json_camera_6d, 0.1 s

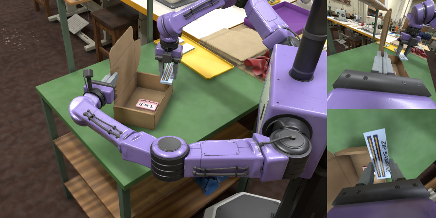R 19 -135 1341, -2 76 65, 98 15 -15, 43. L -173 -111 1197, 32 -57 76, 95 20 -24, 5. Base. Camera 884, 3 -76 -65
{"right": {"position": [0.019, -0.135, 1.341], "rotation": [0.210, -0.636, 0.743, 0.978, 0.149, -0.149], "gripper": 0.043}, "left": {"position": [-0.173, -0.111, 1.197], "rotation": [0.017, -0.798, -0.602, 0.948, 0.204, -0.243], "gripper": 0.005}, "base": [0.000, 0.000, 0.000]}

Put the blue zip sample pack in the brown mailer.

{"right": {"position": [-0.030, -0.109, 1.310], "rotation": [0.269, -0.616, 0.740, 0.963, 0.198, -0.186], "gripper": 0.035}, "left": {"position": [-0.174, -0.108, 1.201], "rotation": [0.020, -0.803, -0.595, 0.949, 0.203, -0.242], "gripper": 0.000}, "base": [0.000, 0.000, 0.000]}
